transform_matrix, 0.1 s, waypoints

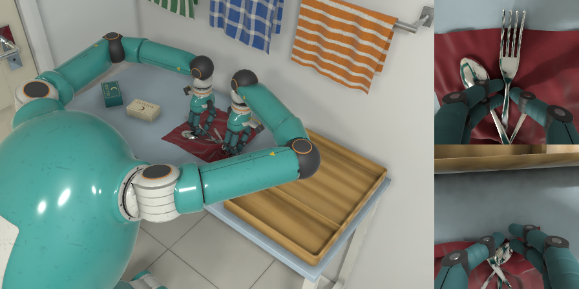R 488 -146 44, -8 -1 -100, -100 1 8, 5, tips 0 -12 145, 12 11 147, -12 11 146. L 513 17 17, 0 -1 -100, 99 -14 0, 7, tips 0 12 145, 12 -12 146, -12 -11 147. Base. Camera -294 -730 966, 56 47 -68, 65 -76 1
right matrix: -0.012 -0.997 -0.081 0.488 -1.000 0.012 -0.006 -0.146 0.007 0.081 -0.997 0.044; gripper: 0.005; thumb: 0.000 -0.012 0.145; index: 0.012 0.011 0.147; middle: -0.012 0.011 0.146
left matrix: 0.141 0.990 -0.003 0.513 0.990 -0.141 -0.008 0.017 -0.008 -0.002 -1.000 0.017; gripper: 0.007; thumb: 0.000 0.012 0.145; index: 0.012 -0.012 0.146; middle: -0.012 -0.011 0.147
base: 0.000 0.000 0.000

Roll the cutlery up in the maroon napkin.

right matrix: -0.012 -0.997 -0.075 0.489 -1.000 0.012 -0.006 -0.146 0.007 0.075 -0.997 0.044; thumb: 0.000 -0.012 0.146
left matrix: 0.141 0.990 -0.008 0.514 0.990 -0.141 -0.008 0.017 -0.009 -0.007 -1.000 0.017; gripper: 0.001; thumb: 0.000 0.013 0.145; index: 0.012 -0.010 0.146; middle: -0.012 -0.010 0.146
